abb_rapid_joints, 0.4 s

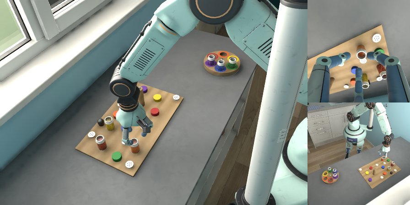R joints -55 41 100 -12 35 -16, 279 424 97, 1 0 -100, 18 98 0, 46, tips 0 -31 146, 27 15 147, -26 15 147. Torso joints 278. Base. Camera -308 482 854, 68 -16 -72, -29 -96 -6
MoveAbsJ [-54.5,40.7,100.1,-11.8,34.9,-15.7], vmax, fine, tool0;
g_MoveTo 45.5;
Set_thumb [0.0,-30.8,146.4];
Set_index [26.8,15.3,146.5];
Set_middle [-26.5,15.4,146.7];
Set_torso [278.4];
Set_base [0.0,0.0,0.0];

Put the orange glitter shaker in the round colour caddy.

MoveAbsJ [-55.1,41.0,99.7,-11.1,34.9,-15.7], vmax, fine, tool0;
g_MoveTo 45.8;
Set_thumb [0.0,-30.6,146.4];
Set_index [26.1,14.9,146.7];
Set_middle [-26.5,15.5,146.7];
Set_base [-0.1,-0.2,0.0];
